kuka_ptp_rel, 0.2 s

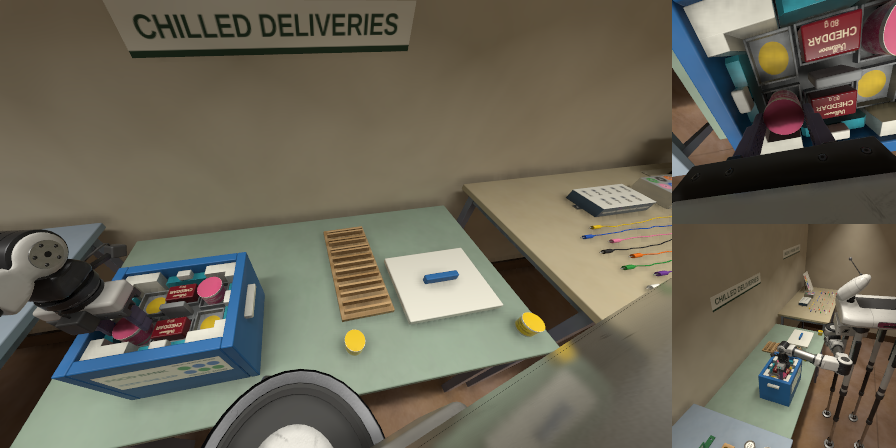R joints -99 97 82 116 80 95 -5, 571 279 204, 0 1 -100, -23 -97 -1, 51. Torso joints 603. Base. Camera 246 -32 658, 66 -28 -70, -39 -92 0

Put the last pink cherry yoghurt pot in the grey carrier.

PTP_REL {A1 0.03, A2 -0.24, A3 0.49, A4 0.08, A5 0.44, A6 -0.31, A7 0.00}
GRIP(49.4)
